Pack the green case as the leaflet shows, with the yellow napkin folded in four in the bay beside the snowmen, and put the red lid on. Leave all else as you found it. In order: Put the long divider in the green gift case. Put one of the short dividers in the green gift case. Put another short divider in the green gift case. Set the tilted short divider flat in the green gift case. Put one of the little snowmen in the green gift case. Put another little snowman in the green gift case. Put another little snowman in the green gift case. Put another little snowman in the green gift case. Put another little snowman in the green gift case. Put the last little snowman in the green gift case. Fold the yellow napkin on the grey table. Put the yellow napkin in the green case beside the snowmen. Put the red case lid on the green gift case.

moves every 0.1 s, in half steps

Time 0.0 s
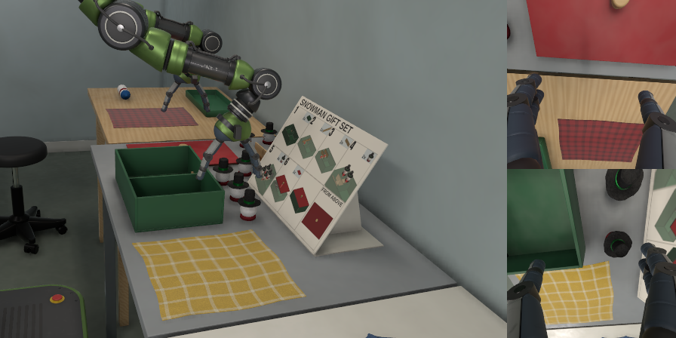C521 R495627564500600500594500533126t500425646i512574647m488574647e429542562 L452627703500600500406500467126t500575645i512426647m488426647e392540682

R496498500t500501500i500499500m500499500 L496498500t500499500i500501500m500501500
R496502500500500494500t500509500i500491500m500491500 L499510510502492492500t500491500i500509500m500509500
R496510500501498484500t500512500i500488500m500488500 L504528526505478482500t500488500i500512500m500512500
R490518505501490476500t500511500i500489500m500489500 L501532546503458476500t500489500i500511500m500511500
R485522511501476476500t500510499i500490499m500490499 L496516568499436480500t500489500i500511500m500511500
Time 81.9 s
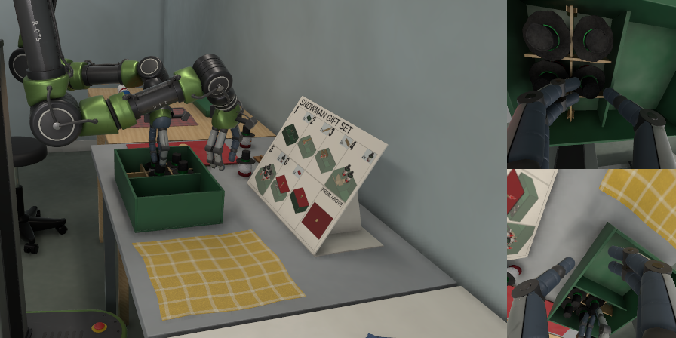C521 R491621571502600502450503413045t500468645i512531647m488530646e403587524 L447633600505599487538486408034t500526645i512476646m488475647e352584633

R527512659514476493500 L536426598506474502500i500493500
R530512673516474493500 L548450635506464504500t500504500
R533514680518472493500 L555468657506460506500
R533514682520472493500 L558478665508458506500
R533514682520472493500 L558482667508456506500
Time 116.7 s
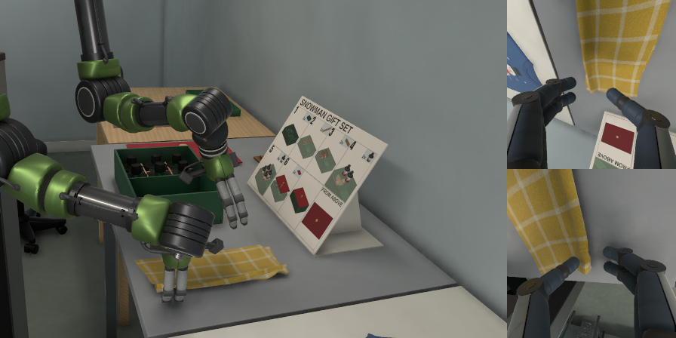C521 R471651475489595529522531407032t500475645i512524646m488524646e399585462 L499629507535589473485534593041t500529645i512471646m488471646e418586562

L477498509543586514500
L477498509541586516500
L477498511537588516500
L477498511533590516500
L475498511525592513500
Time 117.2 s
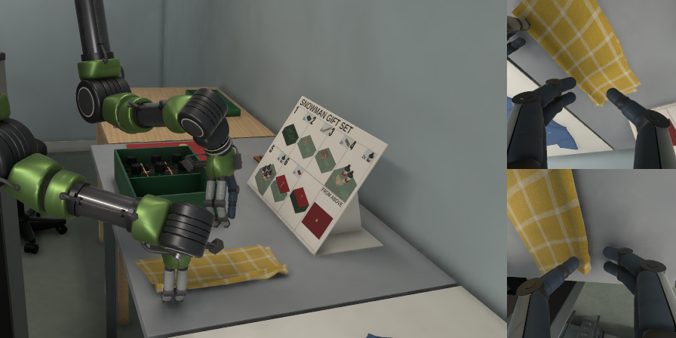C521 R471651475489595529522531407032t500475645i512524646m488524646e399585462 L494629509513598484539510591041t500529645i512471646m488471646e418586561

R498492502 L475498511518592505500
R498466502500500492500 L473500512510592499500
R500434504499504488500 L473500512506590496500
R509408512496520492500 L475498511504580496500
R523400521490540503500t500495500i500505500m500505500 L480498509502566494500
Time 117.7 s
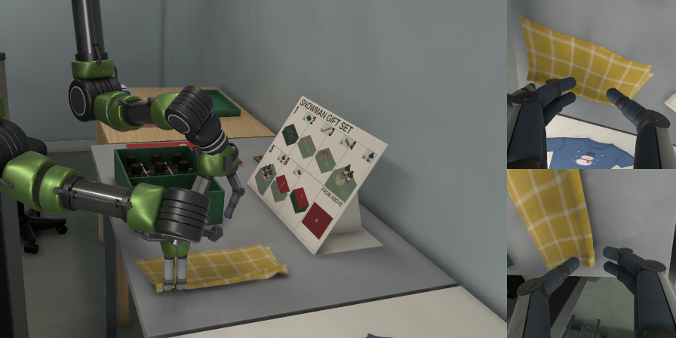C521 R471644475494596528520529406032t500475645i512524646m488524646e395586463 L489629511502599488585504553041t500529645i512471646m488471646e412587567

R536414534487560511500 L488498507500544496500
R548434541483574513500
R553456545483584513500
R555470547481588511500
R555480549483590511500
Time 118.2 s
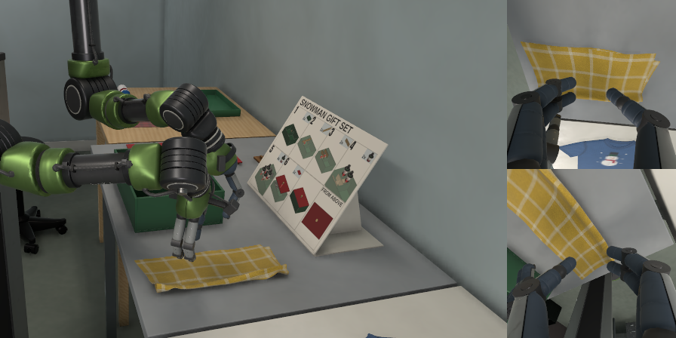C521 R480631482497598519473517405041t500470645i512529646m488529646e392586466 L488629511502599488594503535041t500529645i512471646m488471646e408588570

R557486549483590513500
R557490549485588515500
R557494547487586515500
R548496541491574515500
R538498532495560510500
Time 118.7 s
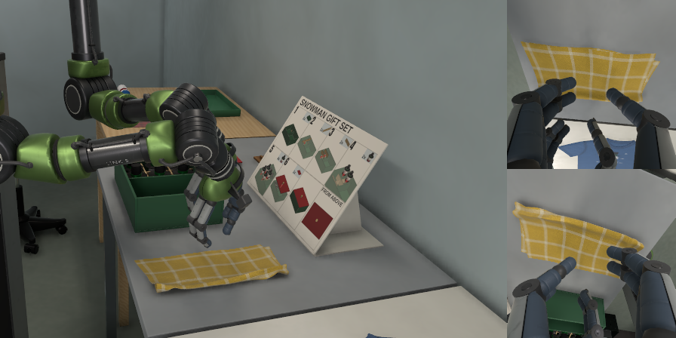C521 R492630491495599510424502436041t500470645i512529646m488529646e395586469 L488629511502599488593503535041t500529645i512471646m488471646e408588570

R523496521496538506500
R511498511
L496498500
hold
hold
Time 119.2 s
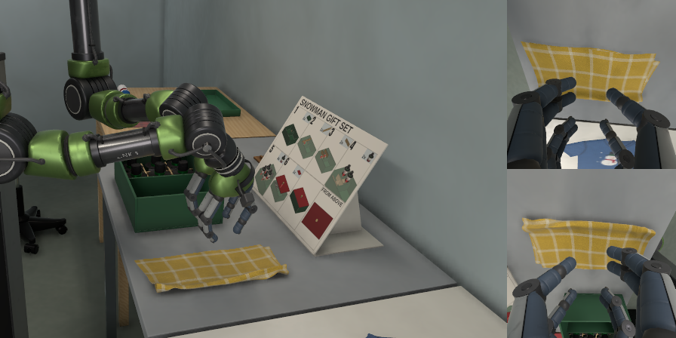C521 R495629494493599510414499449041t500470645i512529646m488529646e398585470 L488629511502599487593503535041t500529645i512471646m488471646e408588571

hold
R500540496 L502540496
R502580492500502502500 L504580494
R501618490 L504616492
R504626492 L502626494500498500500
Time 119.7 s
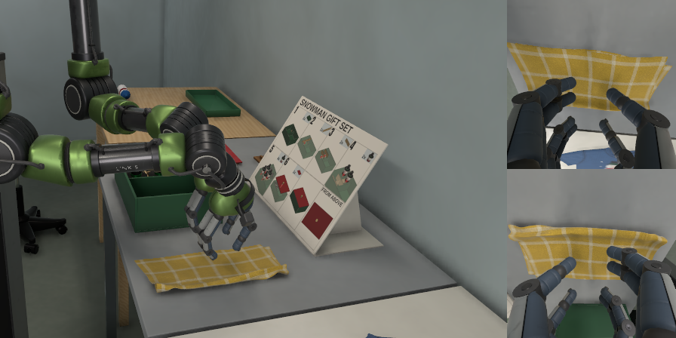C521 R495641493492599510414498450041t500470645i512529646m488529646e398585470 L489641510502599488593503536041t500529645i512471646m488471646e408588570

R502610494 L500608496
R500582498 L498582500
R498548498500500498500 L498548500
R496522500
hold
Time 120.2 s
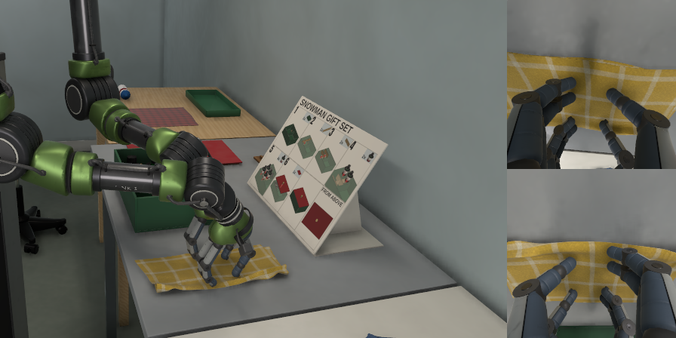C521 R496654492493599510414499450041t500470645i512529646m488529646e400585470 L489654510502599488593503536041t500529645i512471646m488471646e409588570

Rt500503500i500497500m500496500 Lt500497500i500504500m500504500
Rt500504500i500496500m500495500
Ri500496501 Li500504500m500504500
Rt500504500m500495500 Lt500496500i500504500m500504500
Rt500504500i500496501m500495500 Li500504500m500504500
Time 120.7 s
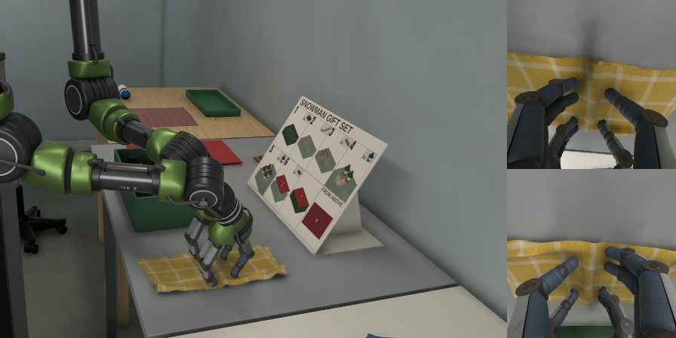C521 R496654492493599509413499450033t500474645i512526646m488523646e400585470 L489654510502599487593503536033t500526645i512475646m488476646e409588570

Rt500504500 Lt500496501m500504501
Rt500504500i500496500m500495500 Lt500497501i500504501m500504501
Rt500504500i500496500m500495500 Lt500496501m500505500
Rt500504500 Lt500496500i500504500m500506499
Rt500504501i500497501m500495500 Lt500495500i500505500m500506499
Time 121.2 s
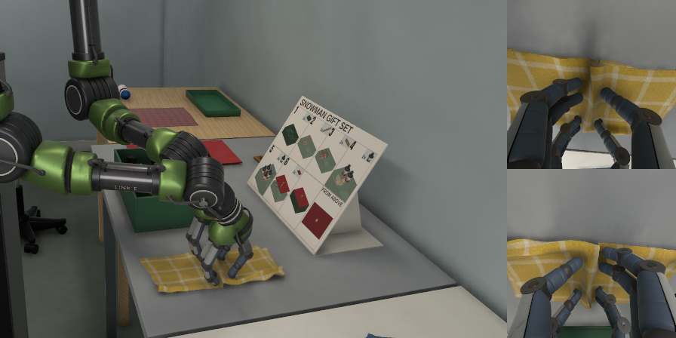C521 R496654492493599509414499450022t500480645i512522646m488517646e400585470 L489654510502599487593503536022t500520645i512480646m488483647e409588569

Rt500504501i500497501m500495500 Lt500495500i500505500m500505500
Rt500504500i500497501 Lt500495500m500504500
Rt500505500i500496500m500495500 Lt500495500i500504500m500504500
Rt500505500i500496500m500495500 Lt500495500i500504500m500505500
Rt500505500m500495500 Lt500496500m500505500
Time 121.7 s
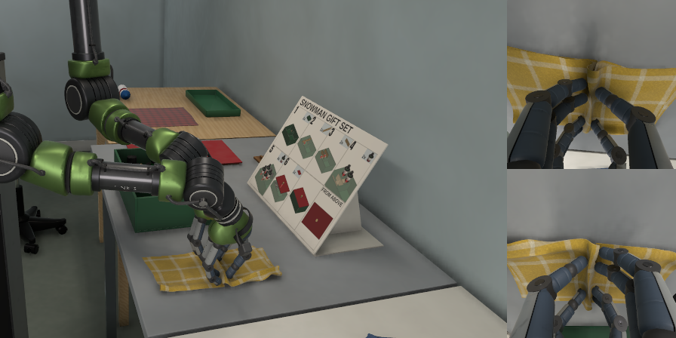C521 R496654492493599510414499450010t500486645i512518646m488510647e400585470 L489654510502599487593503536009t500513645i512486646m488489647e409588569

Rt500505500i500497501m500495500 Lt500496500i500504500m500505500
Rt500504500i500497501m500495500 Lt500496500i500503501m500505500
Rt500504500i500497501m500495500 Lt500496500i500503501m500505500
Rt500505500i500496501m500494500 Lt500496500i500503501m500505500
Rt500505500i500496500m500494499 Lt500495500i500504501m500506500
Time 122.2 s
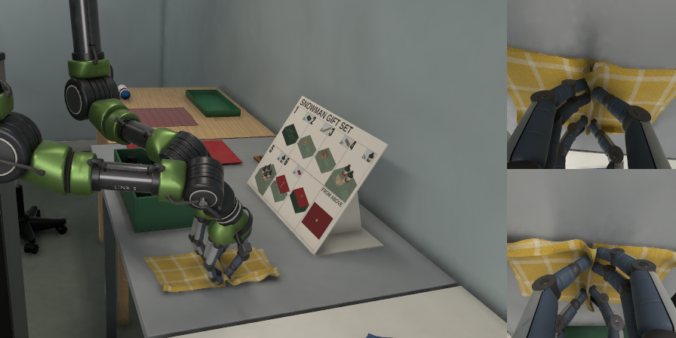C521 R496654492493599510414499450002t500491646i512514646m488506648e400585470 L489654510502599487593503536001t500510646i512490646m488493648e409588569

Rt500501500i500496500m500494499 Lt500499499i500505500m500507499
Ri500495500 Lt500499499i500505500
Ri500495500m500496498 Li500506500
Ri500495500
Ri500495500 Lt500494498i500503499m500506497
Rt500506497i500497499m500493497 Lt500486494i500508496m500512494
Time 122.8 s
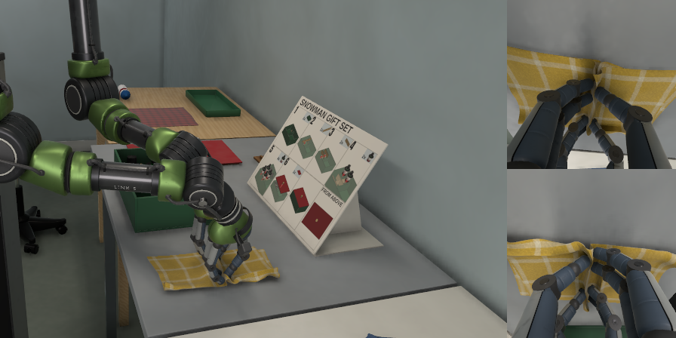C521 R496654492493599510413499450001t500490646i512510647m488505648e400585470 L489654510502599487593503536000t500512646i512494647m488496648e410588569

Rt500514493i500492496m500487494 Lt500478489i500514493m500518491
Rt500521489i500486493m500481491 Lt500477488i500516492m500520490
Rt500522488i500485493m500480490
Li500515492
hold
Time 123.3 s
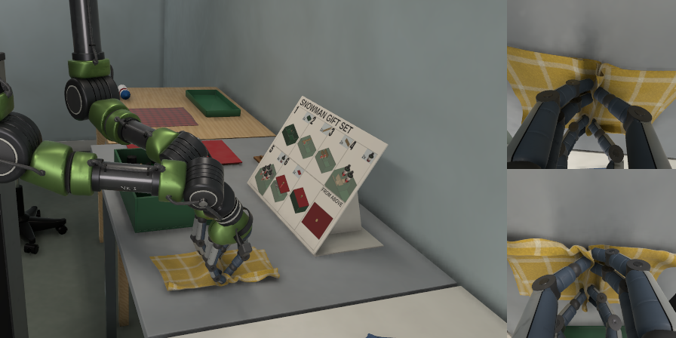C521 R496654492493599510414499450000t500491645i512508645m488504647e400585470 L489654510502599487593503536000t500511646i512494646m488496648e409588569

hold
R498470500 L496470504
R498436500 L496434504
R498400500 L498400502
R498382498 L498382502
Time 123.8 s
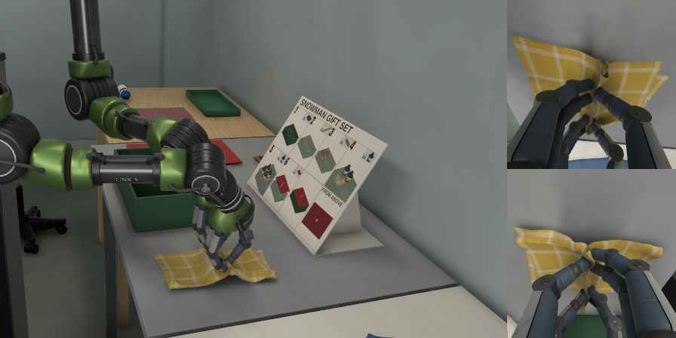C521 R496645492493599510414499450000t500492645i512507645m488504647e399585470 L489644510502599487593503536000t500510645i512495646m488496648e409588570

R496374498 L496376502
R498372498 L496374500
R500370498 L498374500
R504372498 L502376502
R512374503 L514378505
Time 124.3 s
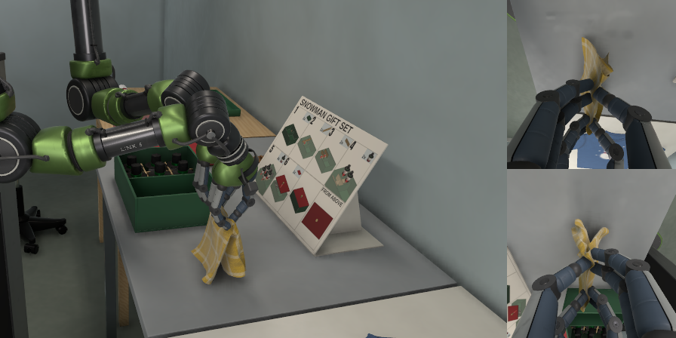C521 R496621492493599510414499450000t500492645i512507645m488504647e400584470 L489620510502599487593503536000t500510645i512495646m488496648e411587568

R526378506 L529382510
R549388513 L549392517
R569402520 L570406524
R588420525 L588424529
R600438530 L600442532
